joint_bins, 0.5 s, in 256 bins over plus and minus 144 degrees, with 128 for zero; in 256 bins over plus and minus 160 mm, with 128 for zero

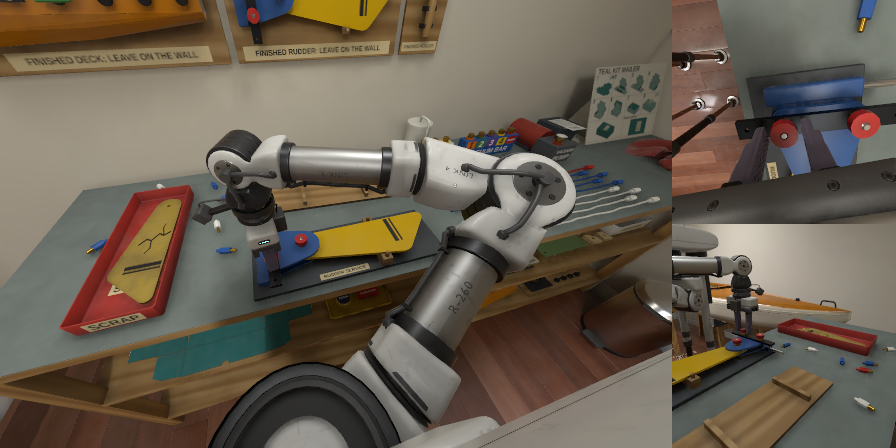R joints 67 110 -71 131 -63 90 152, 567 25 86, 0 0 -100, 99 10 0, 38. Torso joints 540. Base. Camera 248 -23 474, 68 -20 -71, -29 -96 0

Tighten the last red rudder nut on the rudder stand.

125 121 131 128 125 134 77 88 128 128 128 128
